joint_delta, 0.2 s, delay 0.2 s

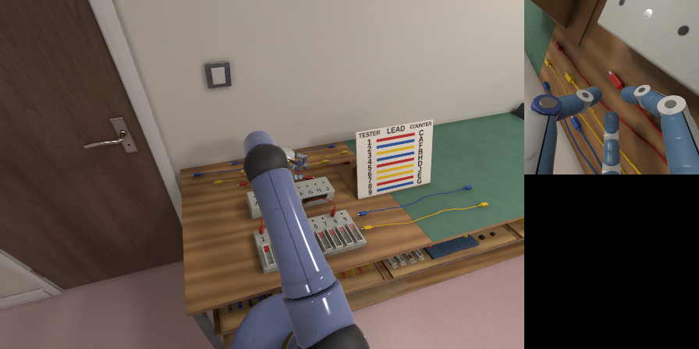R joints -7 59 -18 66 -37 59 -72, 654 -205 859, 1 -72 -69, -1 69 -72, 26, tips 0 -21 146, 18 10 147, -18 10 146. Torso joints 480. Base. Head -15 44. Camera 19 130 1509, 70 -19 -69, -26 -97 0

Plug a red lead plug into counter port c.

R544574502408527541508499t500500500i500500500m500500500 B500500500
